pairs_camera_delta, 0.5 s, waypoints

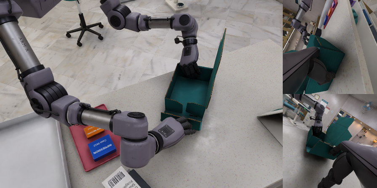R 104 139 734, 32 42 85, 65 -75 12, 91, tips 15 -8 124, 25 96 127, 5 101 125, -16 102 122, -39 98 105. L 235 -84 992, 45 78 43, 52 -62 58, 3, tips 15 -33 124, 21 -53 125, 5 -51 125, -11 -49 121, -28 -49 109. Base. Camera 1487, -6 -65 -75

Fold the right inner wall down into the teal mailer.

R: position x=+26 y=-55 z=+18 rotation rx=+2.8 ry=-3.6 rz=-8.9 grip=-41 thumb thumb_x=+1 thumb_y=+33 thumb_z=+1 index index_x=+0 index_y=-10 index_z=+1 middle middle_x=+0 middle_y=-11 middle_z=+0 ring ring_x=+0 ring_y=-7 ring_z=+0 little little_x=+1 little_y=-4 little_z=+2 | L: position x=+0 y=+1 z=+3 rotation rx=+0.3 ry=-0.1 rz=+0.0 grip=-3 thumb thumb_x=+3 thumb_y=-30 thumb_z=-13 index index_x=-1 index_y=+11 index_z=-5 middle middle_x=+0 middle_y=+11 middle_z=-7 ring ring_x=+1 ring_y=+6 ring_z=-3 little little_x=-2 little_y=+0 little_z=+0 | base forward=+0 left=+0 turn_left=+0.0
